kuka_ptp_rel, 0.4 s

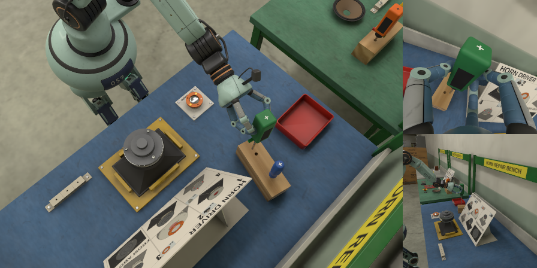R joints -15 16 116 -138 36 -116, 629 68 1120, 92 -15 -35, -18 -98 -6, 31, tips 0 -38 146, 8 14 141, -7 14 140. Torso joints 273. Base. Camera 769 -290 1909, -27 29 -92, 71 70 1

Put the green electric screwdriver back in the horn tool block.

PTP_REL {A1 -0.61, A2 3.45, A3 -1.28, A4 -1.19, A5 1.82, A6 1.90}
GRIP(15.5)
